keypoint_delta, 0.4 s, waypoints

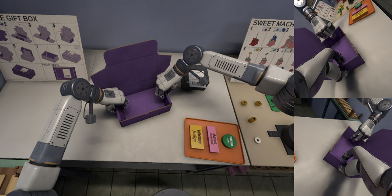R 96 580 354, -1 100 1, -91 -1 -41, 3, tips 17 37 124, 25 55 125, 9 55 124, -10 43 56, -22 42 51. L -107 589 281, 1 100 2, -94 2 -35, 15, tips 15 -29 123, 24 -59 125, 5 -59 123, -10 -43 57, -21 -42 51. Camera 631, 2 87 50, 100 -3 0

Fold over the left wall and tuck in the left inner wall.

R501513501498500497506501501t503535483i495483492m496486492r500499500l500500500 L502515504505498499478500489t504468486i497517493m500514494r500499499l500500500
